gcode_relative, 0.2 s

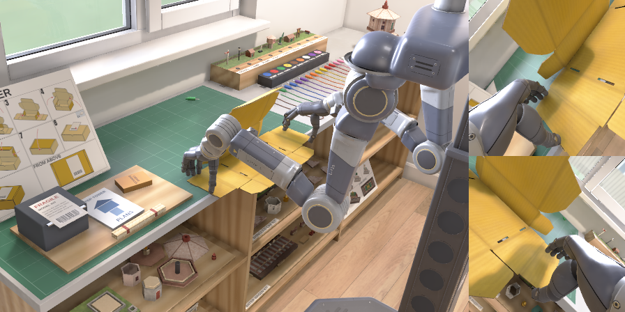R 455 -200 779, 24 6 -97, 94 23 24, 77, tips 15 0 124, 21 92 126, 4 92 125, -13 93 121, -28 94 107. L 497 222 776, 1 0 -100, -93 38 0, 81, tips 11 2 124, 22 -95 125, 4 -94 125, -12 -94 122, -27 -94 107. Base. Camera -292 1171 1572, 51 -70 -50, -78 -62 6

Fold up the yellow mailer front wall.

T1 G91 G1 X0.0 Y0.0 Z0.0 A0.0 B0.0 C0.0 S76.1
T1 M100 (thumb) 0.4 0.5 1.0
T2 G91 G1 X0.0 Y0.0 Z0.0 A0.0 B0.0 C0.0 S77.9
